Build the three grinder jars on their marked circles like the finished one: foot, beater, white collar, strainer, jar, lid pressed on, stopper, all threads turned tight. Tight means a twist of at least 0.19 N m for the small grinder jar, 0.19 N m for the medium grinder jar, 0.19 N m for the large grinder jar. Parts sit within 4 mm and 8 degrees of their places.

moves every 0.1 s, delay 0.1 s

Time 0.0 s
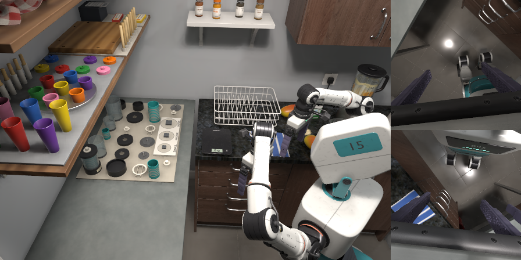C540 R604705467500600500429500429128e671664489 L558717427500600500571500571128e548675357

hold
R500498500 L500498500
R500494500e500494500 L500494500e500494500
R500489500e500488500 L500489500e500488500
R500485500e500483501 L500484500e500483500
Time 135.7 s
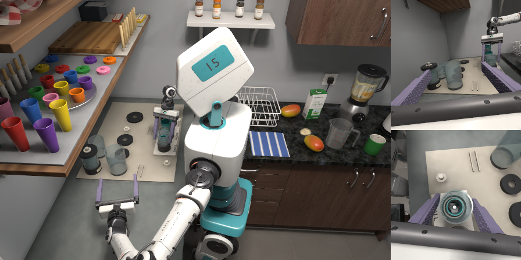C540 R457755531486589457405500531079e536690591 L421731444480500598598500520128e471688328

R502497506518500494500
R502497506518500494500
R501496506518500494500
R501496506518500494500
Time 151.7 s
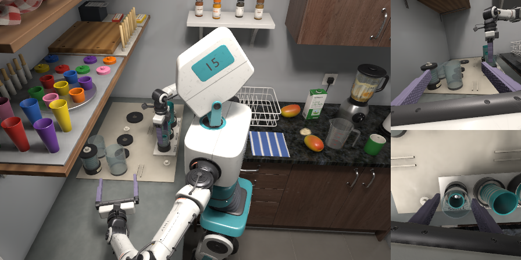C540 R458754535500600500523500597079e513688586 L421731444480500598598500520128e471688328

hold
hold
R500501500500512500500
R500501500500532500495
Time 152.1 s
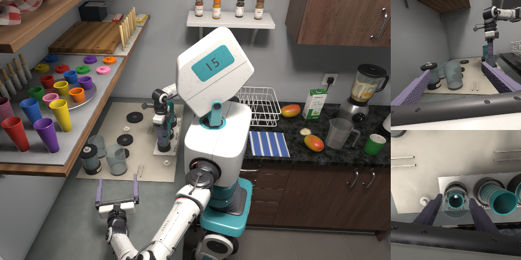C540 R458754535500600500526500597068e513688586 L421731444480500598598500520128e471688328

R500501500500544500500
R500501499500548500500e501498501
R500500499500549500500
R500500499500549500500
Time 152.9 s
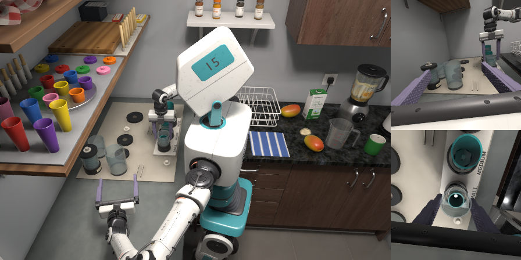C540 R458754534500600500600500493070e513688586 L421731444480500598598500520128e471688328

hold
R500500501500502500500
hold
hold
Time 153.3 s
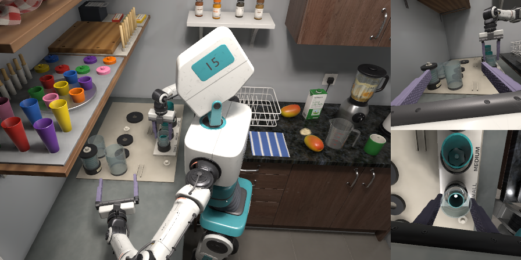C540 R458754535500600500599500484068e513688586 L421731444480500598598500520128e471687328

hold
hold
hold
hold
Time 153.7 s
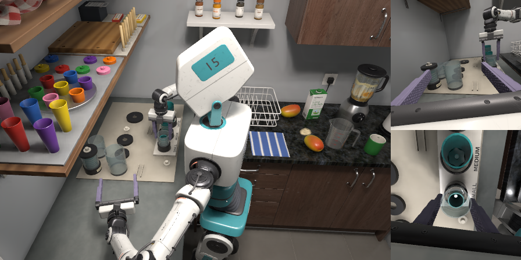C540 R458754535500600500599500484068e513688586 L421731444480500598598500520128e471687328

R499500501500505500504
R499500501500510500500
R500500500500512500500
R500500499500512500500
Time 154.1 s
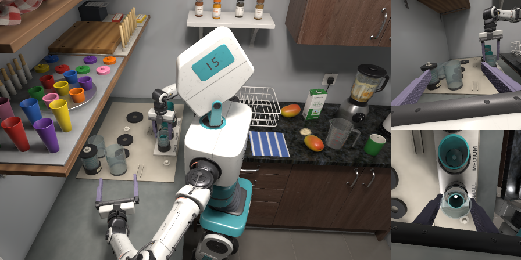C540 R458754535501600500597499476069e513689586 L421731444480500598598500520128e471687328

R499500500500512500500e499496500
R499500501500513500500
R500500500500513500500
R500500500500512500500
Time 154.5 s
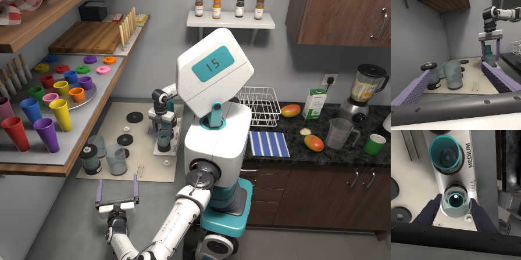C540 R458754535501600500592499461069e513688586 L421731444480500598598500520128e472688328

hold
R500500500500503500500
hold
hold
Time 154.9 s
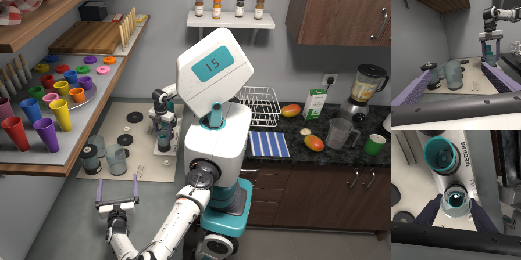C540 R458754535501600500589500455069e513688586 L421731444480500598598500520128e472688328

R500500500500502500510
hold
hold
hold
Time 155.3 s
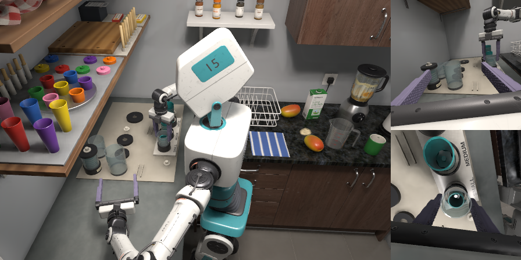C540 R458754535500600500589500454078e513688586 L421731444480500598598500520128e472688328

hold
hold
hold
hold
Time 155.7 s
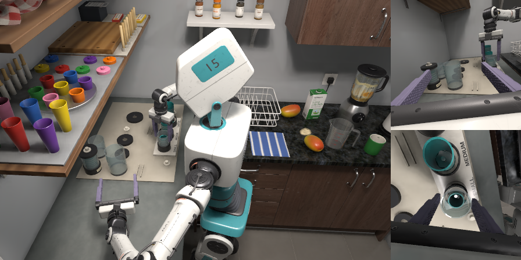C540 R458754535500600500588500453079e513688586 L421731444480500598598500520128e472688328

R500485500
R499471500500499500500
R496466500501493500500
R492468500503486499521
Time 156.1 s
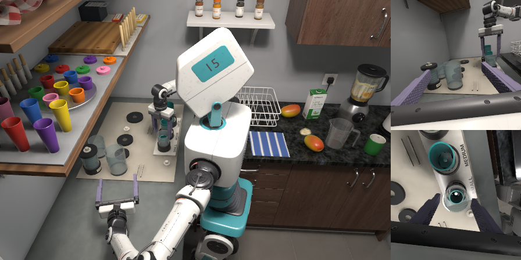C540 R458745535500600500589500455079e513686586 L421731444480500598598500520128e472688328

R486474499504483498500
R482482499504482498500
R481488499504482499500
R480491500504483500500
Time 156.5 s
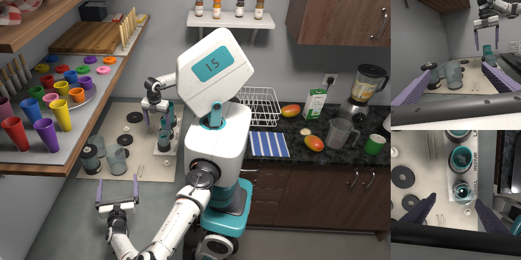C540 R451735534502600506598499480100e505681582 L421731444480500598598500520128e472688328

R479493499504483500500e485490491
R479495499504482500500e486484490
R479496499504482500500e487486490
R479497499504482501500
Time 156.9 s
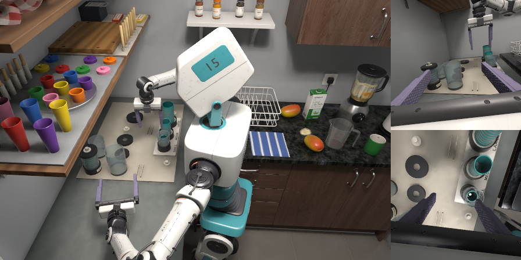C540 R442732534500599512600499507100e497676578 L421730444480500598598500520128e471688328

R479498499504483501500
R479499499504483501500
R478499499503482502500
R478500499503482502500
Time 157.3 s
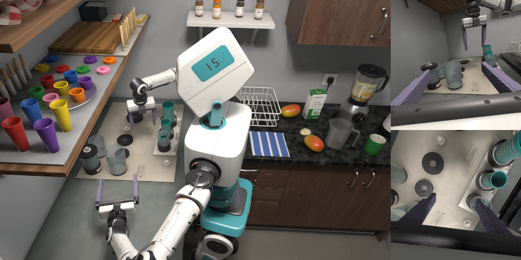C540 R433731533495598517594499534100e491674573 L421731444480500598598500520128e471688328

R478500499504483502500
R478500498504483503500
R478500498503482503500
R479501498503482503500
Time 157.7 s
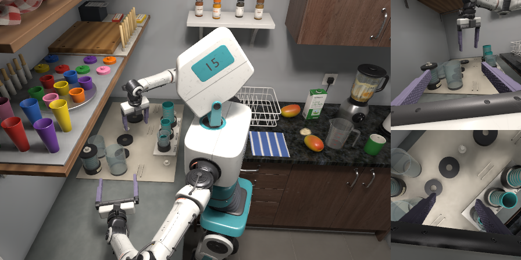C540 R423731533486597520581499558100e488674570 L421731444480500598598500520128e471688328

R478502498503482503500
R478502498502483503500
R478501497502483503500
R478501497502482503500
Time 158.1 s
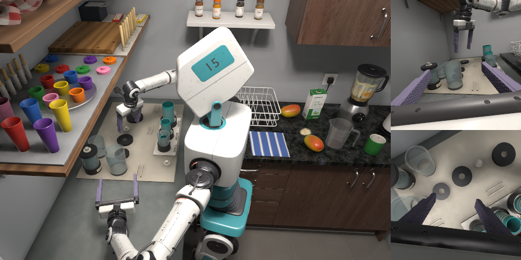C540 R413732531477596519563500578100e485674568 L421731444480500598598500520128e471688328

R478501497502482504500
R478502497502482504500
R478502497502482504500
R477502497501483504500
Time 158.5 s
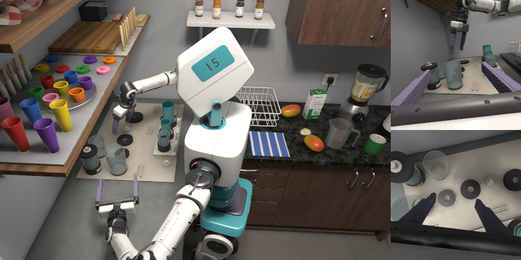C540 R403733530468594514538499592100e484676567 L421731444480500598598500520128e471688328

R478502496501483504500
R478502496501482505500
R478503496500482505500
R479503497500483504500
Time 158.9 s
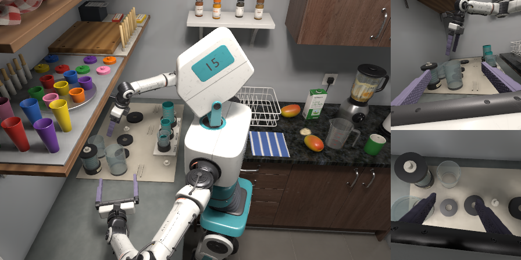C540 R393734528459591505512500599100e483678566 L421731444480500598598500520128e471688328

R479503496500482504500
R479503495500482504500
R479504495500482504500
R479505495499482504500
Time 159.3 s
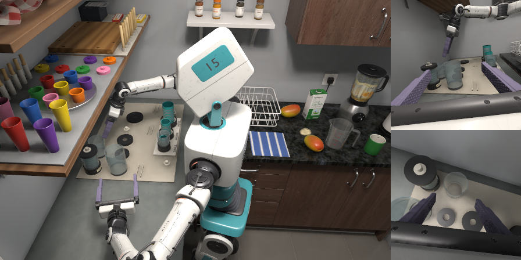C540 R384735526455589493485500599100e482681565 L421731444480500598598500520128e471688328

R480506496499483505500
R480506496499483505500
R481507495499482504500
R481509495498482504500
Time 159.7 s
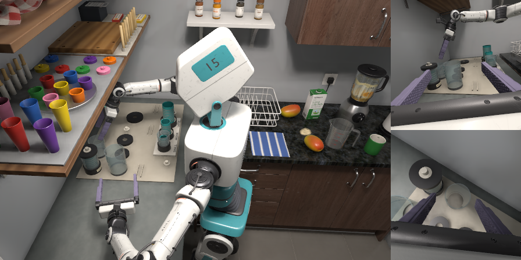C540 R375738524453586479459500591100e479686561 L421731444480500598598500520128e471688328

R483513496498484503500
R487515497499486503500
R493510498500492502500
hold
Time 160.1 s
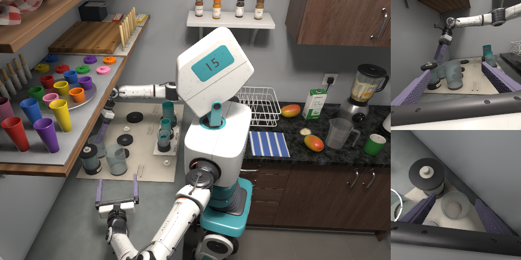C540 R368744522456583466439500579100e473691553 L421731444480500598598500520128e471688328

hold
R499510501500501501500
R498520501500502501500
R499524500
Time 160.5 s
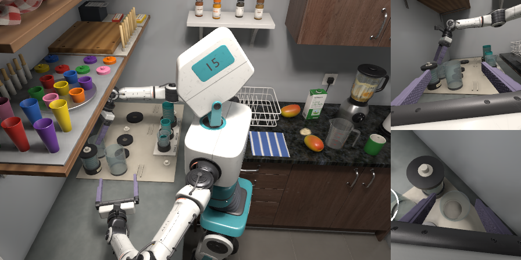C540 R368747522455583466439500579100e473692552 L421731444480500598598500520128e471688328

R500522500500501500500
R500517500
R500511500500500500477
R500505500500499500500
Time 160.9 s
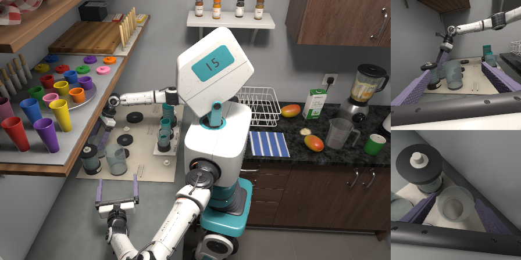C540 R368755522455583467440500580100e473697551 L421731444480500598598500520128e471688328

R500501500500498500500
R500500499500498500500
hold
hold
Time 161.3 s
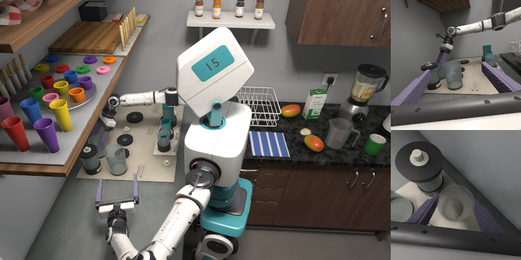C540 R368756522456583466438499579083e473697550 L421731444480500598598500520128e471688328

hold
R500500500500500500493
R500500500500500500504
hold
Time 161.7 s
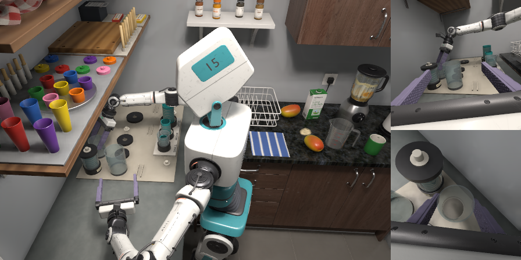C540 R368756522456583466438499579083e473697550 L421731444480500598598500520128e471688328

hold
R504486501500498500500
R510473504500497500500
R522466509500494500500
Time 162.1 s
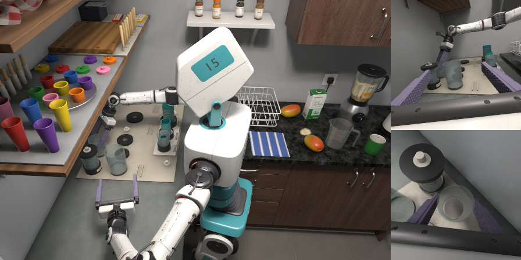C540 R369752522456583465437499578083e473696551 L421731444480500598598500520128e471688328

R535467513500490500500
R542469515499488500500
R545473516499488500500
R546476517500488499500
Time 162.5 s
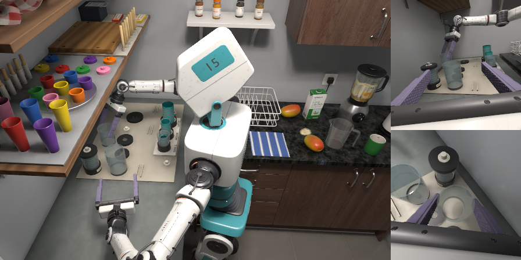C540 R384738529461583459427499568083e483692566 L421731444480500598598500520128e471688328

R547477517500487499500
R547478517499487499500
R547478518499488500500
R548479518500487500500
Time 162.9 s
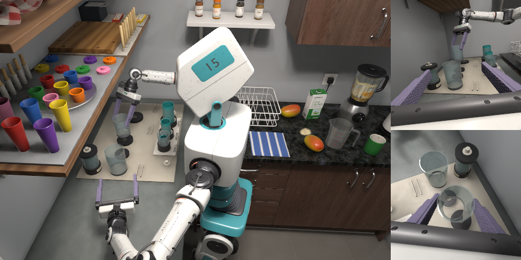C540 R405728537469583453415499553083e497689578 L421731444480500598598500520128e471688328

R549480518500487499500
R549481518500487499500
R549483518500487499500
R550485518499487500500
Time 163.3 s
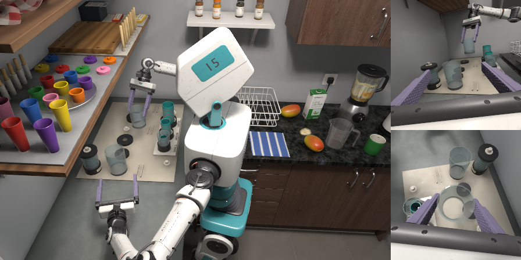C540 R426720545478583448407499536083e510687585 L421731444480500598598500520128e471688328

R551487519499487500500
R551491520500487499500
R550498519500487499500
R541511515500488499500
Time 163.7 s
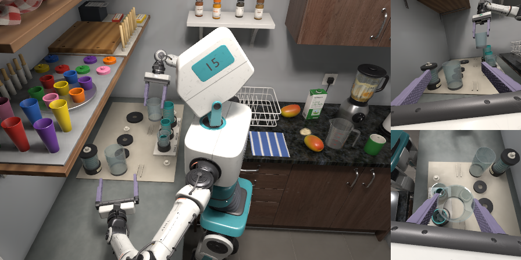C540 R448715554488583445402498518083e525686589 L421731444480500598598500520128e471688328

R529524512500491499500
R515538507499495499500
R505545502500498500500
R501541500e509505500
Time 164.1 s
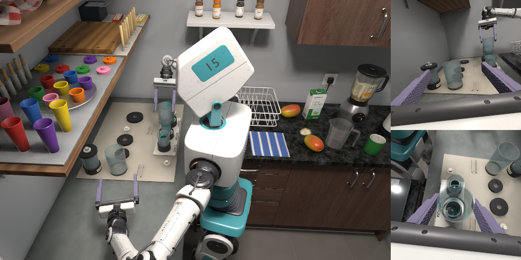C540 R459728558495582443400499507083e535688591 L421731444480500598598500520128e471688328

R500531500e505502500
R500519501500500500500
R500510501
hold
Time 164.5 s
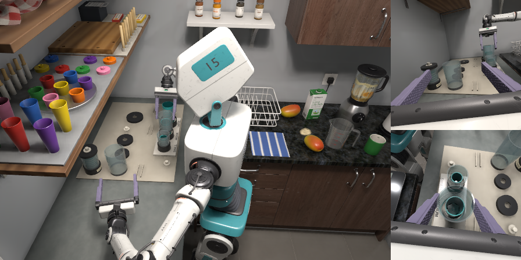C540 R459740558495583444400499507083e537690591 L421731444480500598598500520128e471688328

R500501500
hold
hold
R500504499
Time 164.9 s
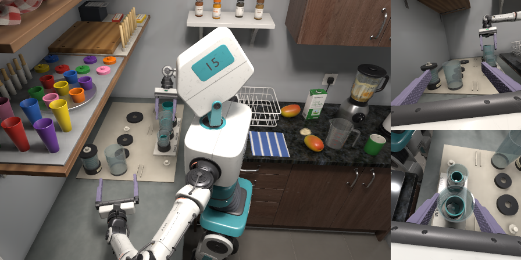C540 R459741558495583444400499507083e537690591 L421731444480500598598500520128e471688328

R500509499
R500510500
R500507500
R500503500
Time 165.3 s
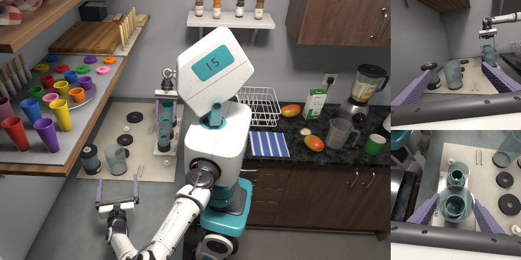C540 R459744558495583444400499507083e537691591 L421731444480500598598500520128e471688328

hold
hold
R500502500500500500510
hold
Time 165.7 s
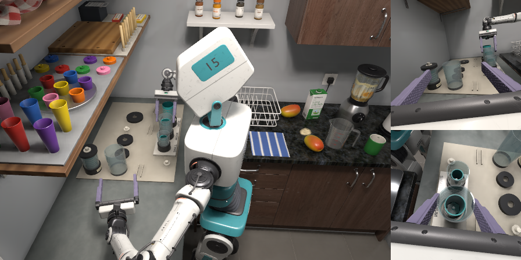C540 R459744558496583444400499507083e537691591 L421731444480500598598500520128e471688328

hold
hold
hold
hold
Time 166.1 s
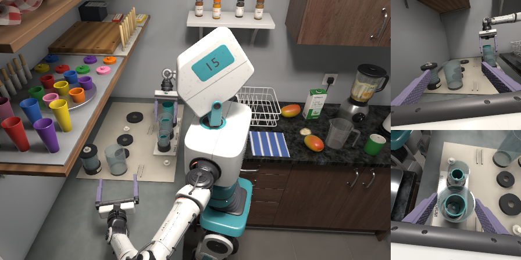C540 R459745558496583444400499507093e537691591 L421731444480500598598500520128e471688328

R500499500504500500500
R500500501510500499500
R500501502514500499500
R500501502515500499500
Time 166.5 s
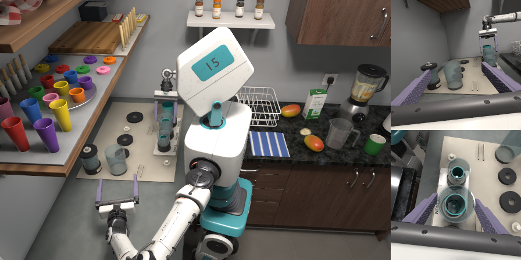C540 R459745558496588452400499507093e537691591 L421731444480500598598500520128e471688328

R500501502515500498500
R500500503515500498500
R500500503516500499500
R500500503516500499500
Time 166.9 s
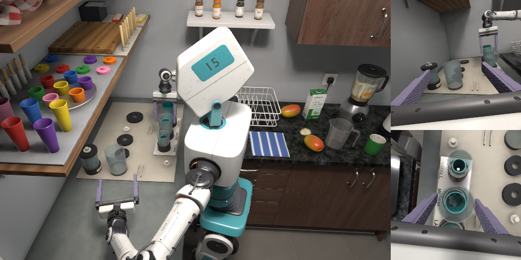C540 R459745560498597474400500507093e534690591 L421731444480500598598500520128e471688328

R501500502515500498500
R500499502515500498500
R500499502512489500500
R500500501505470501500
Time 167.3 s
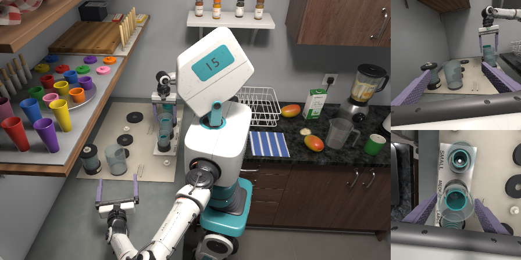C540 R459745560500600498400500504093e529689590 L421731444480500598598500520128e471688328

R500500500501457500500
R500500500500453499500e498498500
R500500500500453499500
R500500500500453500500
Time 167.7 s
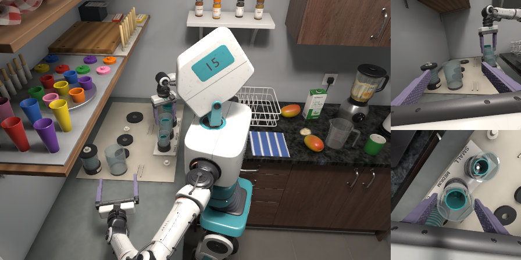C540 R459745561500600500418500443093e527689590 L421731444480500598598500520128e471688328

R500500500500453500500
R500500500500453500500
R500500500500453500500
R500500500500453500500e500498500
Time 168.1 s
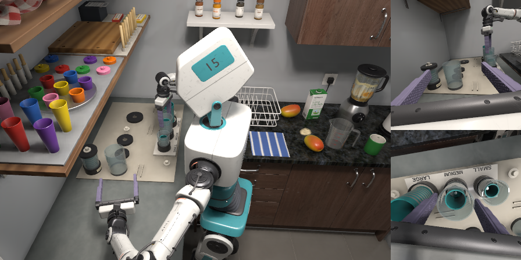C540 R459745561500600500476500403093e527689590 L421731444480500598598500520128e471688328

R500500500500464500500
R500500500500483500500
hold
hold
